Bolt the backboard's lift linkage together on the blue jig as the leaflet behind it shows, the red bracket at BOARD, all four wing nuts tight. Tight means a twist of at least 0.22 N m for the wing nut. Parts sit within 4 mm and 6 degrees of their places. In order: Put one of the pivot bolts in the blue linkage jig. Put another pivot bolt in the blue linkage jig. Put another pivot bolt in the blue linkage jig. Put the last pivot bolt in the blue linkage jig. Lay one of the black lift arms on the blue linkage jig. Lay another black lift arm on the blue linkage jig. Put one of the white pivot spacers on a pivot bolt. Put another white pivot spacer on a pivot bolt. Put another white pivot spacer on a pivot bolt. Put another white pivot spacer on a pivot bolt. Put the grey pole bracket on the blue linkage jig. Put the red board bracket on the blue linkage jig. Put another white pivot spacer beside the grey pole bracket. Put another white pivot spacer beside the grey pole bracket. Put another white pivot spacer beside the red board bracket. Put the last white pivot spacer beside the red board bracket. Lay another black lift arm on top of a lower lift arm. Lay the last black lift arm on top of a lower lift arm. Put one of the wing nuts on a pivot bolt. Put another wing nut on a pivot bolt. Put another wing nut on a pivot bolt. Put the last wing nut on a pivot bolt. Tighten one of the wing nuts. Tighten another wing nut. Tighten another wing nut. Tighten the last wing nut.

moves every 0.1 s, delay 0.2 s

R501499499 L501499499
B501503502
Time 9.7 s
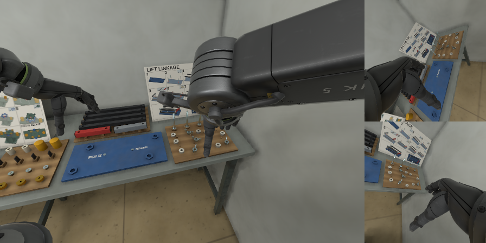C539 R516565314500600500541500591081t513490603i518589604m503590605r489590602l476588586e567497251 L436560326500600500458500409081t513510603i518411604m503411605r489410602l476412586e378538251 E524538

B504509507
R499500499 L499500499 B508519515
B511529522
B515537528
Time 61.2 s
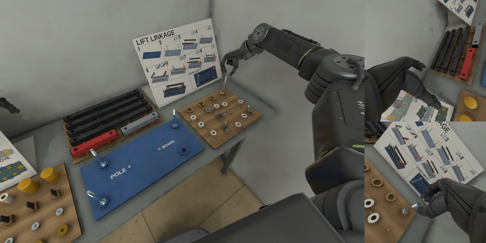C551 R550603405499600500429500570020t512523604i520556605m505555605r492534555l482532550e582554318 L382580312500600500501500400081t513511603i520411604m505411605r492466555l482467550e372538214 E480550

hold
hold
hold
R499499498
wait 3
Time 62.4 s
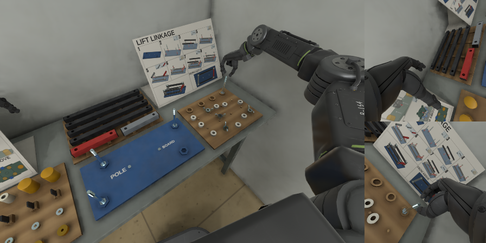C551 R550605405500600500429500570020t512523604i520556605m505555605r492534555l482532550e583554318 L382580312500600500501500400081t513511603i520411604m505411605r492466555l482467550e372538214 E480550

R500526498
R500517498
hold
hold
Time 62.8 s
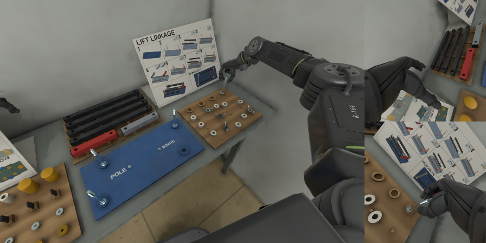C551 R550614405500600500429500571020t512523604i520556605m505555605r492534555l482532550e582559318 L382580312500600500501500400081t513511603i520411604m505411605r492466555l482467550e372538214 E480550

hold
hold
R500500499t500504500i500496500m500495500
hold
R500500499i500495500m500495500
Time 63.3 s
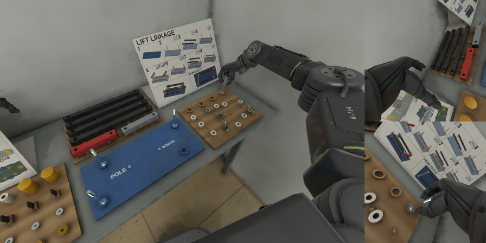C551 R550617405500600500429500571020t512523604i520556605m505555605r492534555l482532550e582560318 L382580312500600500501500400081t513511603i520411604m505411605r492466555l482467550e372538214 E480550

Rt500503500i500495500m500495500
Rt500503500i500495500m500495500
Rt500503500i500495500m500495500
Rt500504500i500495500m500495500
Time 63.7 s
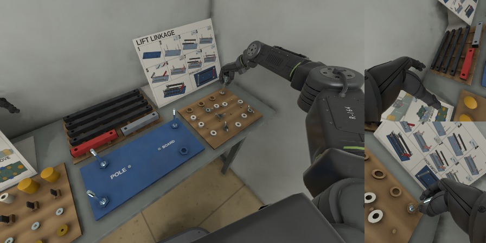C551 R550617405500600500429500571010t513527604i520550605m505550605r492534555l482532550e581560318 L382580312500600500501500400081t513511603i520411604m505411605r492466555l482467550e372538214 E480550

Rt500499500i500495500m500500499
Rt500502499i500499499m500498499
Rt500507498i499498499m499496498r500500498l500501499
Rt501506498i500501499m499497499l501500498
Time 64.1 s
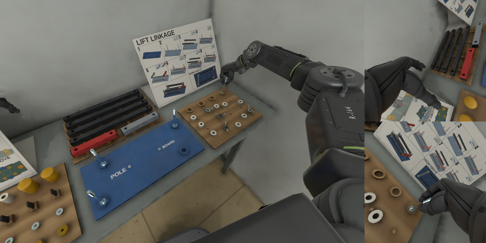C551 R550617405500600500429500571004t513529605i520545606m506546606r492534555l482532550e581560318 L382580312500600500501500400081t513511603i520411604m505411605r492466555l482467550e372538214 E480550

Ri500499500r500500497
R499490496m500497499l500500498
R496474492500499500500t499504499i499498499r500500498
R488465479500498500500r500501498l500501498e521477490
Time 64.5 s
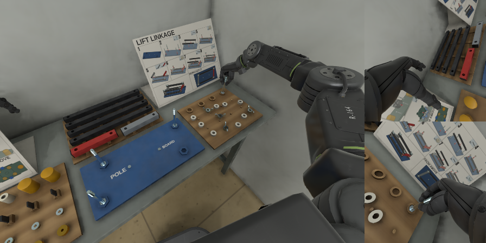C551 R550617405500600500429500571003t513530604i520545605m505546605r492534553l483533548e581560318 L382580312500600500501500400081t513511603i520411604m505411605r492466555l482467550e372538214 E480550

R477468460499497500500
R468478443499497500500t500505498m500496498
R462486433498496500500t500506498i500498499r500501498l500501499
R460492430498496500500l500501499
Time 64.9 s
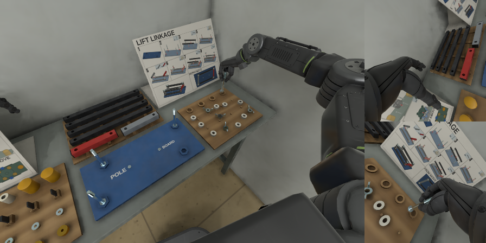C551 R545607397500600500428500569003t513530604i519545605m505546606r492534551l482534546e588554315 L382581312500600500501500400081t513511603i520411604m505411605r492466555l482467550e372538214 E480550

R459495429498496500500l500501498
R459498429498496501500r500501499
R459499429498496501500
R459501429498495501500e504497495
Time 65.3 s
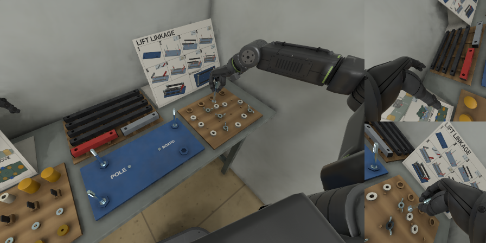C551 R531605374501600499425501566003t513530604i520545604m505546606r492535549l482535544e598551307 L382581312500600500501500400081t513511603i520411604m505411605r492466555l482467550e372538214 E480550

R459502429498495500500
R459504429498495500500
R459506429498496500500
R460508432498496500500
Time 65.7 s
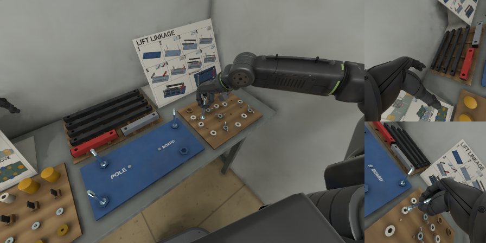C551 R517605351501600498422502562003t513530604i520545604m505546606r492536549l482535544e602550304 L382581312500600500501500400081t513511603i520411604m505411605r492466555l482467550e372538215 E480550

R463510436498496501500
R470514448
R481517465499498501500e482504514
R490516481e488505510
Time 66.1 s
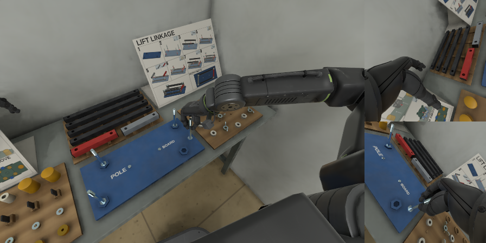C551 R504608329501600497419503559003t513530604i520545604m505546606r492536549l482535544e598551308 L382581312500600500501500400081t513511603i520411604m505411605r492466555l482467550e372538215 E480550

R496510492499499500500
R499504496
Rt499506498i499499500m500495497
hold
